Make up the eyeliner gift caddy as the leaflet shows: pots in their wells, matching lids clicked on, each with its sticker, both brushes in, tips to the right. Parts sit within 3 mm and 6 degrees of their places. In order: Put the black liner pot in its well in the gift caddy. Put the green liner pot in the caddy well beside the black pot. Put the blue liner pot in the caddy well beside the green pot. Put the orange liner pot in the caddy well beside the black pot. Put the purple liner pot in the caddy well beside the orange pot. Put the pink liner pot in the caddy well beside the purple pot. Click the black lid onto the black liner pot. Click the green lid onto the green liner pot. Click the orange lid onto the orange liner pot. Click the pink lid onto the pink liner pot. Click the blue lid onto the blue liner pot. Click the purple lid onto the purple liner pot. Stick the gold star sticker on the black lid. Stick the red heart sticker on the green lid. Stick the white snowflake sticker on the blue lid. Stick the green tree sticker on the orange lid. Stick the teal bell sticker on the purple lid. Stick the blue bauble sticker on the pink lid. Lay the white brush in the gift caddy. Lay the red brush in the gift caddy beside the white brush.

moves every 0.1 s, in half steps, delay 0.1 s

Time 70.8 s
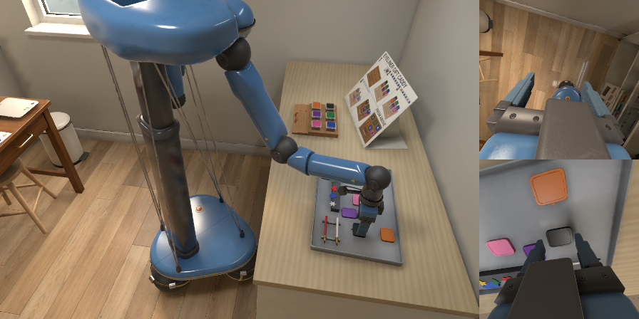C542 R601743431500600500476500403061e537694477 L412721672495596528599508490094e426710590

R500518498
R500514500
R500508500
R500504500
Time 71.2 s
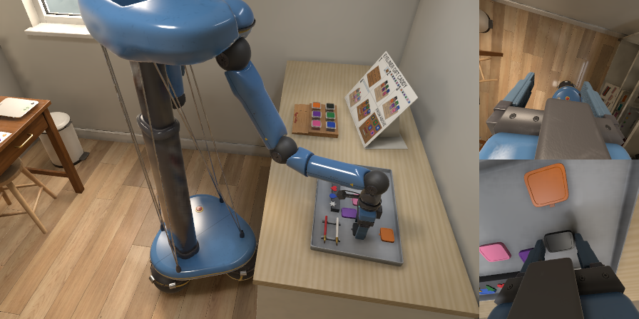C542 R601747431500600500476500403061e536694478 L412721672495596528599508490094e426710590

hold
hold
R500498500500498500483
hold
hold
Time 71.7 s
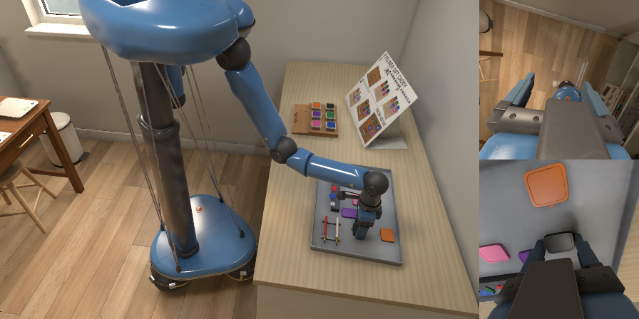C542 R601748431500600500476500403061e536694478 L412721672495596528599508490094e426710590

hold
hold
hold
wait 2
R500492500
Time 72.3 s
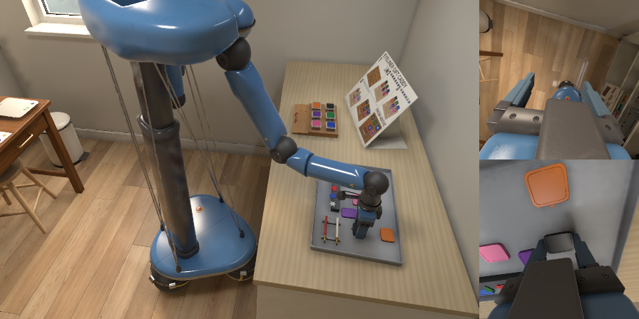C542 R601748431500600500476500403054e536694478 L412721672495596528599508490094e426710590

R500478502
R501454515
R501438533
R502446570
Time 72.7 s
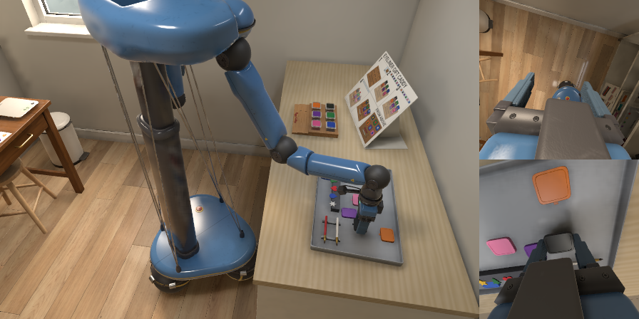C542 R601743432500600500476500403054e536694478 L412721672495596528599508490094e426710590

R505466605
R505484624500498500500
R506496628
R506502628501498496500
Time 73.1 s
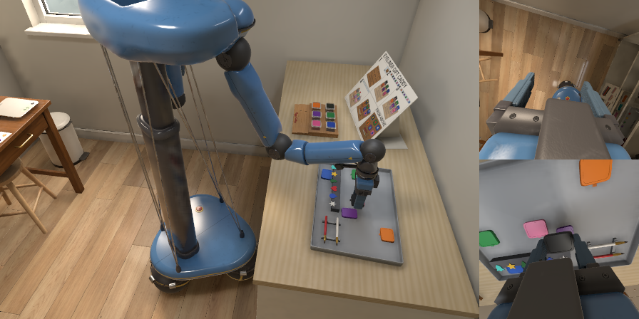C542 R603734456501600499477499403054e534699488 L412721672495596528599508490094e426710590

R506502628499498494500
R504500628501498494500
R506500630
R506500630503500496500
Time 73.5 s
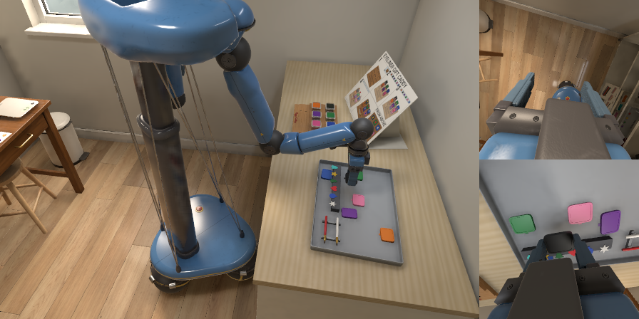C542 R604734484505600499478500402054e528703499 L412721672495596528599508490094e426710590

R506502628
R506502628502498500500
R506500628504498503500
R506500628504498503500
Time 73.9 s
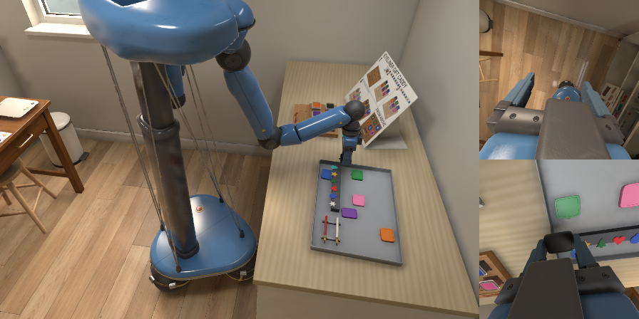C542 R606734512505600499479500402054e527704508 L412721672495596528599508490094e426710590

R506500628503498505500
R506500628501498506500
R506500628501498506500
R506500628501498504500
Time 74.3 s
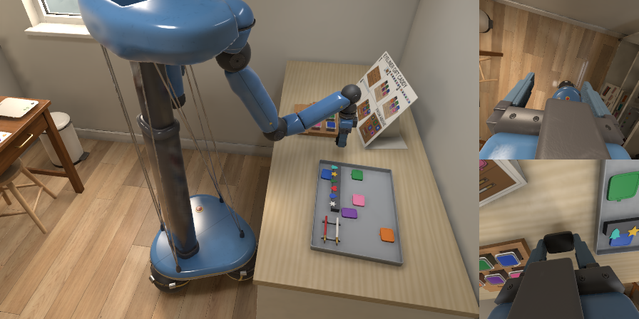C542 R607734540501600500480500402054e533701517 L412721672495596528599508490094e426710590

R506498628
R506498628
R506498628
R508500628500498500500
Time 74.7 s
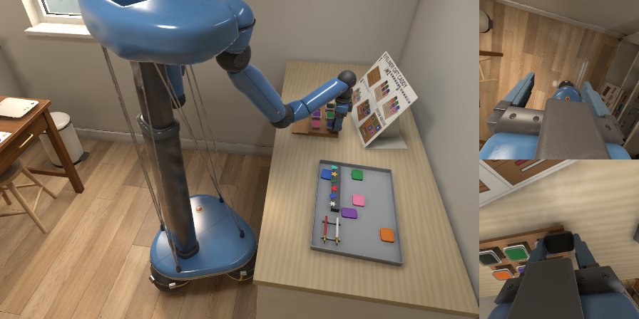C542 R609734568500600500481500402054e539695530 L412721672495596528599508490094e426710590

R508500626
R506498626502498498500
R506498618
R504500599
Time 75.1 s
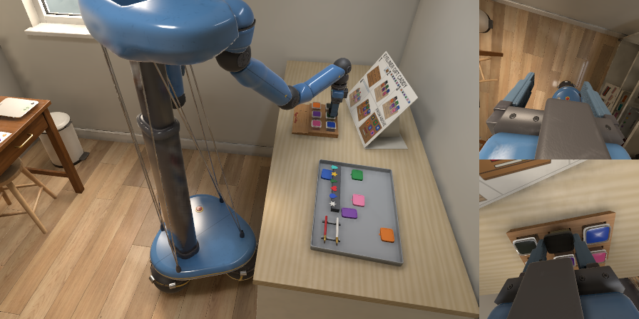C542 R610734595500600499482499402054e546684545 L412721672495596528599508490094e426710590

R504502578
R505506552
R504506529
R501504513
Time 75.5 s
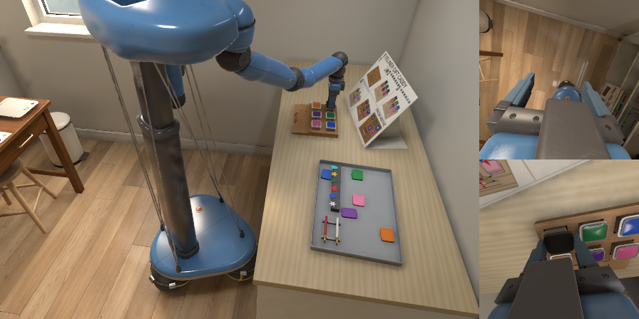C542 R611736610500600500482500402054e551670557 L412722672495596528599508490094e426710590

R500502502
hold
R500500500
hold
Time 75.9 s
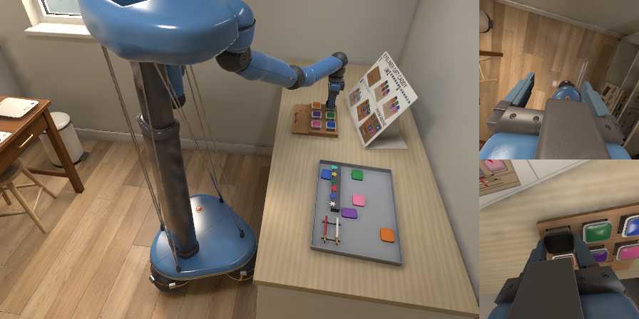C542 R611736611500600500482500402054e552669558 L412721672495596528599508490094e426710590

hold
hold
R500504498
R500510498
R500514500
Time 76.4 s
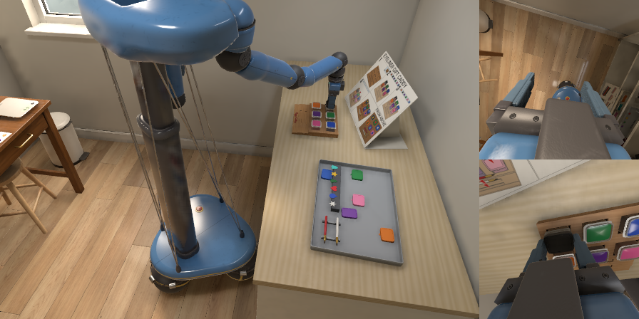C542 R611736611500600500482500402054e552668558 L412721672495596528599508490094e426710590

R500516500
R500520500
R498524498
R498526498
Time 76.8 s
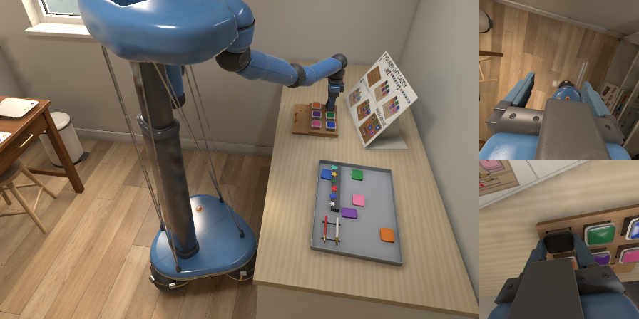C542 R612738611500600500482500402054e553667559 L412721672495596528599508490094e426710590

hold
hold
R500514498
R500504498
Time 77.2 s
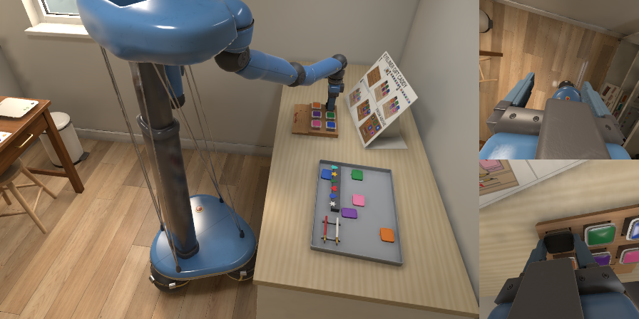C542 R611739611500600500482501402054e553666559 L411721671495596528599508490094e426710590

R500496500
R500490500
R498488500
hold
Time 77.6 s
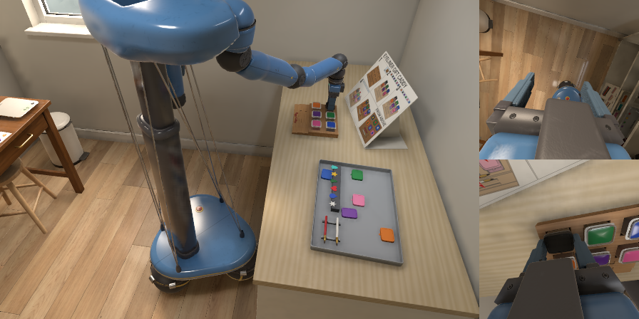C542 R612738611500600500482500402054e552668559 L412722672495596528599508490094e426710590

hold
hold
R502500500
hold
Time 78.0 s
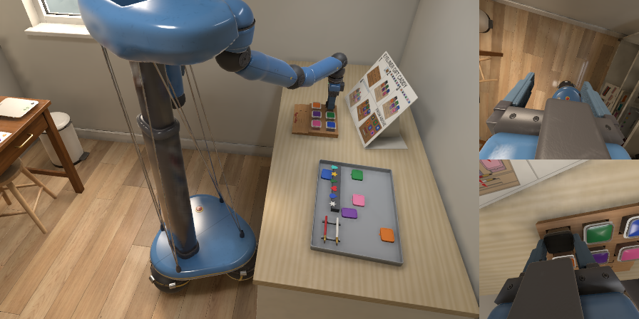C542 R611737611500600500482500402054e552668559 L412721672495596528599508490094e426710590

hold
hold
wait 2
R500504500
R500510500500500500510
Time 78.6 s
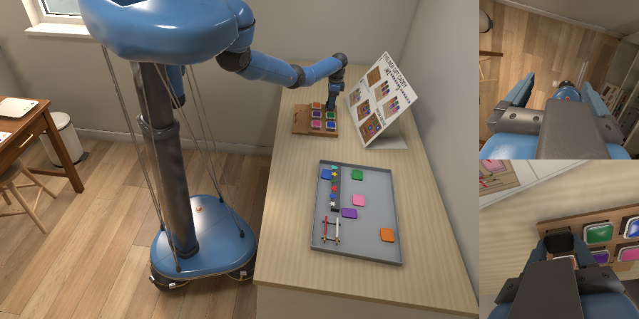C542 R612737611500600500482500402054e552668559 L412721672495596528599508490094e426710590

hold
hold
hold
hold
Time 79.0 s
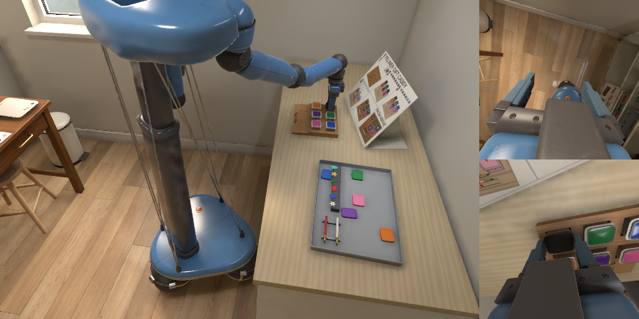C542 R612738611500600500482500402064e552667559 L412721672495596528599508490094e426710590

hold
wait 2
R498490500
R499480494500500500496
R503478466
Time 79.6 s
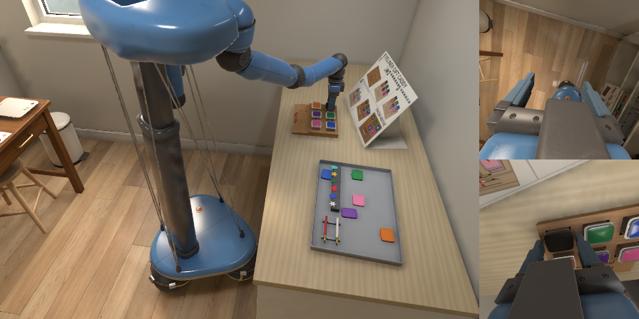C542 R611737611500600500482500402064e552668559 L412721672495596528599508490094e426710590

R506478434500502500500
R506486401
R507494379500502502500
R507500371
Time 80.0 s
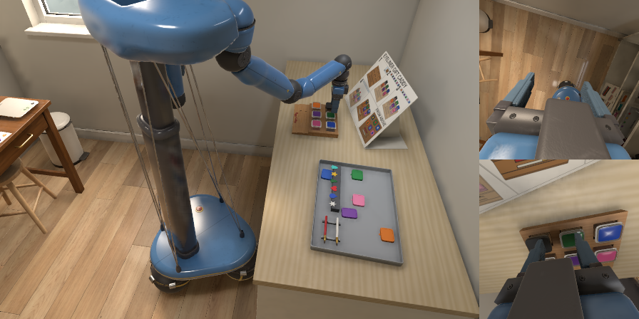C542 R612733598501600501481501402060e549679549 L412722672495596528599508490094e426710590

R508502373498502502500
R509502371498504500500
R509500371
R509500371
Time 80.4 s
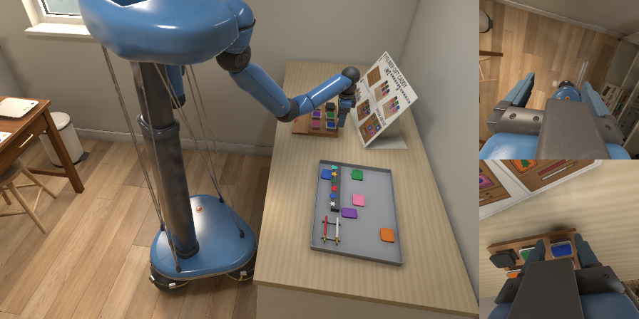C542 R614733567500600501479501402060e544691534 L412721672495596528599508490094e426710590

R509500371498502502500
R508500373498504502500
R508500373
R508502373500502500500
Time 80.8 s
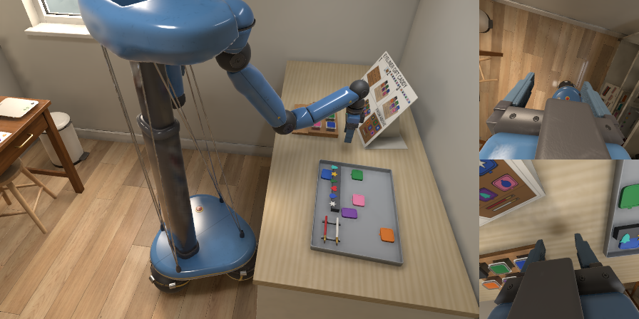C542 R615733539500600500477500403060e541696521 L412721672495596528599508490094e426710590

R508500375500502500500
R507502377498502500500
R508506385498502500500
R505518407
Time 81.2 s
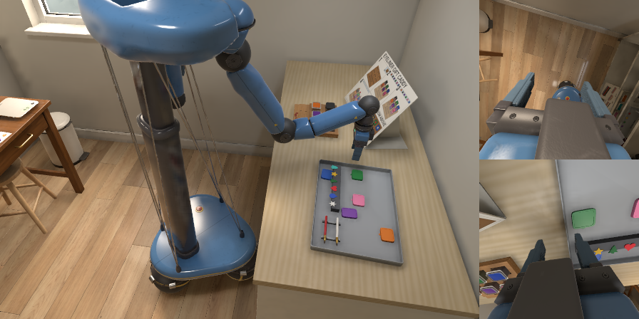C542 R617734512500600500476500403060e540698510 L412721672495596528599508490094e426710590

R504526431
R502528462498502500500
R501522484
R501512496
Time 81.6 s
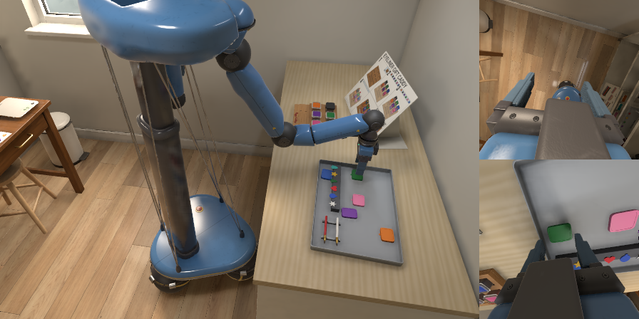C542 R617739499500600500475500403060e540698505 L412721672495596528599508490094e426710590

R500504500
hold
hold
R500500500
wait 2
R500518500500498500500
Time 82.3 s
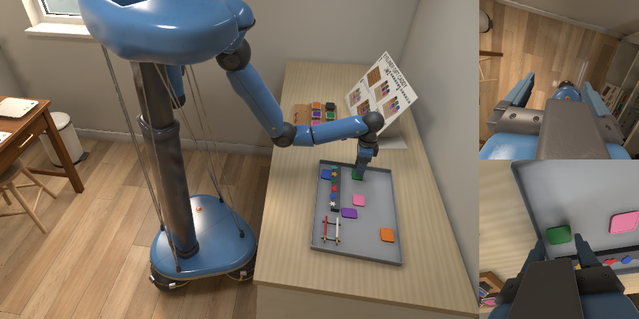C542 R617740499500600500475500403060e539698504 L412721672495596528599508490094e426710590

R500536500
R498534498
R500522498
R500514500
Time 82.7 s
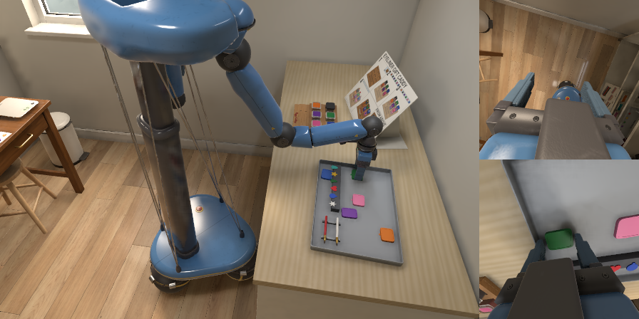C542 R617746499500600500476500403060e538699504 L412721672495596528599508490094e426710590

R500508500
hold
hold
R500500500500500500484
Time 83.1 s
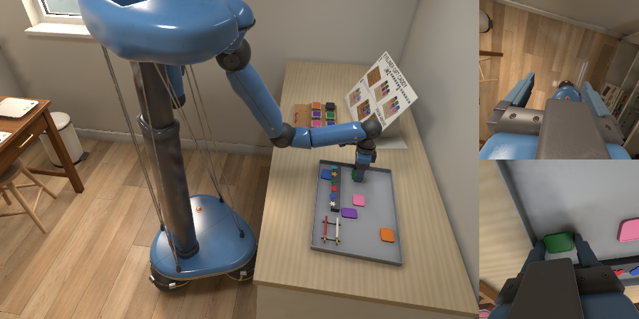C542 R617748498500600500476500403060e538699504 L412721672495596528599508490094e426710590

hold
hold
hold
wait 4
R500478500
